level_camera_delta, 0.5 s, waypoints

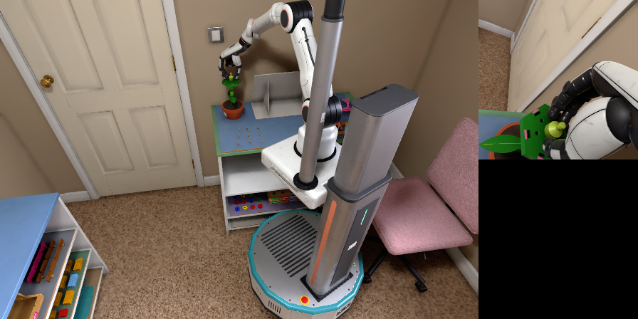R -72 747 1529, 1 100 0, -93 1 36, 29, tips 21 41 177, 34 92 178, 9 92 178, -14 57 94, -30 56 84. Base. Camera 1766, -2 67 74, 100 4 0

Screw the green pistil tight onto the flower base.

R501500502499417501499t499500500i500499500m500500500r500500500l500501499 B500500500
